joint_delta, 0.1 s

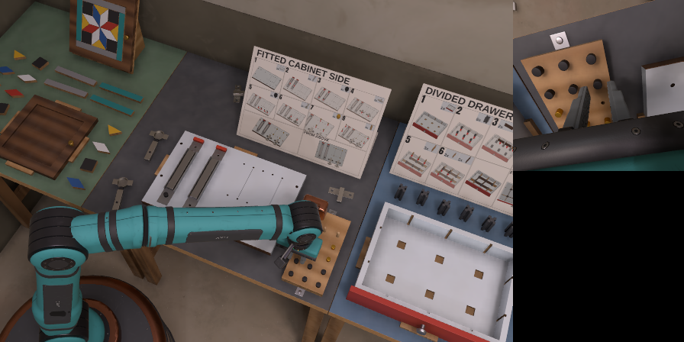R joints 69 12 93 0 75 -57, 316 -660 52, 0 1 -100, 20 98 1, 26. Camera -249 -678 1425, 51 11 -85, 21 -98 -1

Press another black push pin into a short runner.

R500500500499498500500
